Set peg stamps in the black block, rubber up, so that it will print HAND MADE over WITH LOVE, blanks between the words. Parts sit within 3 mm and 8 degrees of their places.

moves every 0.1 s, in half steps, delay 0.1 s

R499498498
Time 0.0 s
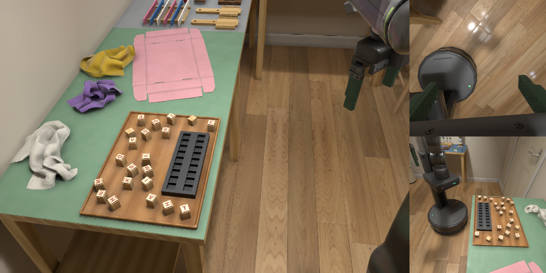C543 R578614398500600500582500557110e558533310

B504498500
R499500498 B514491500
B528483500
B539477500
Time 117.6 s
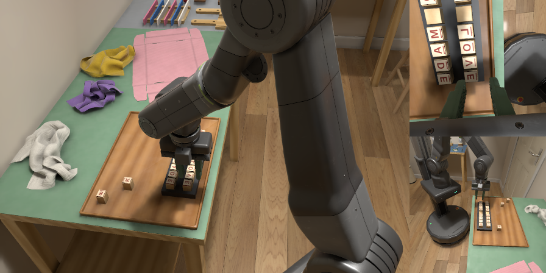C543 R485667397500600500598500482032e522538348

R588442483
R586462484
R573478486
R559488488
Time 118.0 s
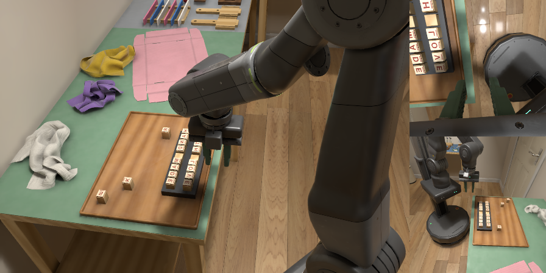C543 R503654394500600500598500482032e540532337

R537494493
R519498497
R506500499500500500500
R502500499
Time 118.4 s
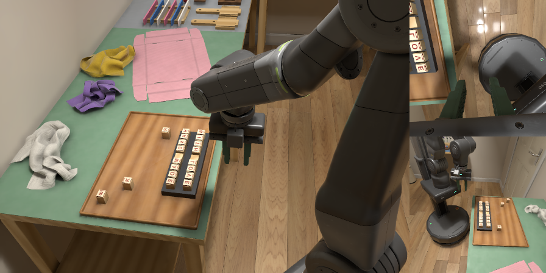C543 R512652392500600500598500482032e546531333

hold
hold
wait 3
R498500501
hold
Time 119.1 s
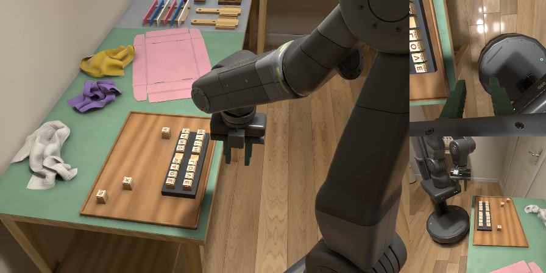C543 R512652392500600500598500482032e546531333

hold
hold
hold
hold
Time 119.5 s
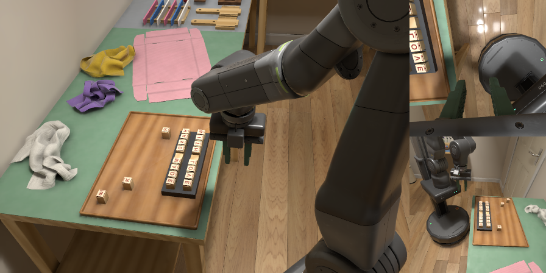C543 R512652392500600500598500482032e545531333

hold
hold
hold
hold
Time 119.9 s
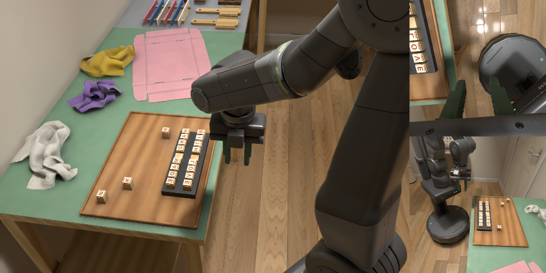C543 R512652392500600500598500482032e545531333

done
